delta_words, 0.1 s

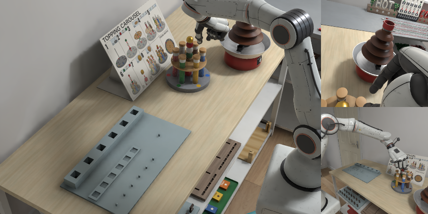R 189 1060 1658, -16 95 26, 85 0 53, 11, tips 21 43 177, 22 89 181, 9 62 103, -14 58 90, -30 57 81. Base. Camera 1290, 0 66 76, 100 0 0

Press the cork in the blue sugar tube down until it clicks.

R right 6 up 29 near 38 ccw 6 open 15t501492500i499512499m500500502r500500503l500500502 B500500500
